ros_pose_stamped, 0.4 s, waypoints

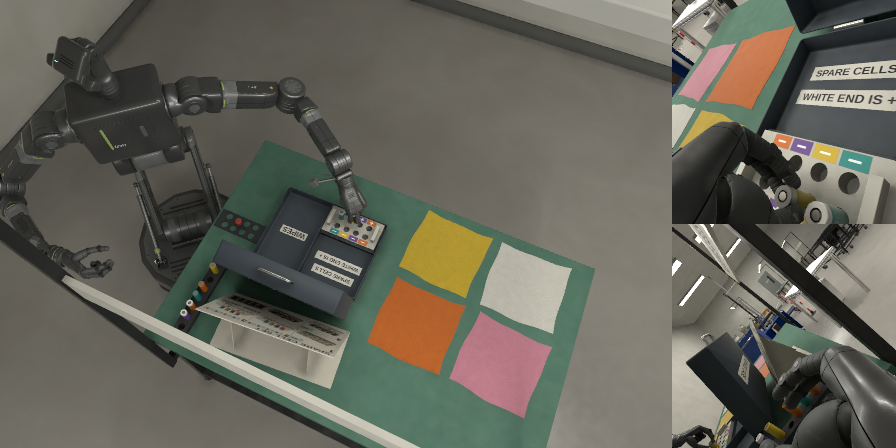R 388 -167 990, -10 99 0, 99 10 0, 36, tips 15 21 124, 24 72 125, 6 72 125, -10 40 66, -21 39 60. L 431 629 877, -1 3 -100, -99 -15 1, 13, tips 15 -32 124, 24 -58 126, 6 -61 125, -10 -43 56, -22 -42 51. Base. Camera 1252 339 2564, -43 12 -90, 30 95 -1
right_pose: {position: {x: 0.3881, y: -0.1674, z: 0.9902}, orientation: {x: -0.474, y: -0.526, z: -0.474, w: 0.524}}
right_gripper: {position: 0.0362}
right_thumb: {thumb_x: 0.0151, thumb_y: 0.0211, thumb_z: 0.1244}
right_index: {index_x: 0.0238, index_y: 0.0725, index_z: 0.1254}
right_middle: {middle_x: 0.0064, middle_y: 0.0723, middle_z: 0.1249}
right_ring: {ring_x: -0.0098, ring_y: 0.0405, ring_z: 0.0656}
right_little: {little_x: -0.0211, little_y: 0.0388, little_z: 0.0597}
left_pose: {position: {x: 0.4309, y: 0.6287, z: 0.8769}, orientation: {x: -0.757, y: 0.653, z: 0.016, w: 0.009}}
left_gripper: {position: 0.0126}
left_thumb: {thumb_x: 0.0146, thumb_y: -0.0318, thumb_z: 0.1244}
left_index: {index_x: 0.0239, index_y: -0.0578, index_z: 0.1256}
left_middle: {middle_x: 0.0058, middle_y: -0.0610, middle_z: 0.1251}
left_ring: {ring_x: -0.0099, ring_y: -0.0430, ring_z: 0.0561}
left_little: {little_x: -0.0220, little_y: -0.0419, little_z: 0.0509}
base: {forward: 0.0000, left: 0.0000, turn_left: 0.000}

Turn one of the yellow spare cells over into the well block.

right_gripper: {position: 0.0360}
right_thumb: {thumb_x: 0.0152, thumb_y: 0.0212, thumb_z: 0.1244}
right_index: {index_x: 0.0238, index_y: 0.0726, index_z: 0.1253}
right_middle: {middle_x: 0.0064, middle_y: 0.0722, middle_z: 0.1248}
right_ring: {ring_x: -0.0099, ring_y: 0.0405, ring_z: 0.0657}
right_little: {little_x: -0.0208, little_y: 0.0387, little_z: 0.0597}
left_pose: {position: {x: 0.4307, y: 0.6288, z: 0.8773}, orientation: {x: -0.757, y: 0.653, z: 0.016, w: 0.010}}
left_gripper: {position: 0.0138}
left_thumb: {thumb_x: 0.0146, thumb_y: -0.0306, thumb_z: 0.1244}
left_index: {index_x: 0.0240, index_y: -0.0589, index_z: 0.1255}
left_middle: {middle_x: 0.0059, middle_y: -0.0622, middle_z: 0.1251}
left_ring: {ring_x: -0.0102, ring_y: -0.0424, ring_z: 0.0560}
left_little: {little_x: -0.0216, little_y: -0.0419, little_z: 0.0508}
base: {forward: 0.0000, left: 0.0001, turn_left: 0.000}
